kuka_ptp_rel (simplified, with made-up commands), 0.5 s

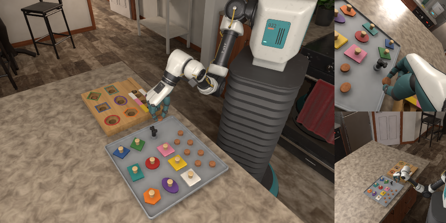R joints 28 1 109 -13 -101 18, 516 -279 65, 0 0 -100, 91 -42 0, 7, tips 15 30 124, 15 61 126, 7 44 66, -10 41 59, -21 39 53. Torso joints 376. Base. Camera 1086 105 662, -66 -40 -64, -51 86 -1

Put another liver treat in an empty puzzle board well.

PTP_REL {A1 -3.71, A2 19.47, A3 0.71, A4 10.75, A5 -2.44, A6 18.96}
GRIP(0.0)
SET_middle({middle_x 0.1, middle_y 1.1, middle_z -3.2})
SET_ring({ring_x 0.1, ring_y 0.1, ring_z -1.5})
SET_little({little_x 0.0, little_y 1.0, little_z -0.9})
